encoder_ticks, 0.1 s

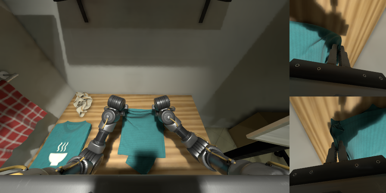R joints 24 6 -44 105 28 -103 -73, 531 -93 142, 38 0 -93, -93 0 -38, 7. L joints 16 3 -22 109 4 -102 -72, 533 157 142, 37 0 -93, 93 0 37, 8. Torso joints 867. Base. Head 0 49. Camera 129 0 760, 66 0 -75, 0 -100 0
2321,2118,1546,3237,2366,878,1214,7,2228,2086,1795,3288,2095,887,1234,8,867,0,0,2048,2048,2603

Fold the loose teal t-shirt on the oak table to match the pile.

2341,2121,1542,3257,2366,839,1218,4,2245,2082,1798,3308,2094,848,1232,7,848,0,0,2048,2048,2603
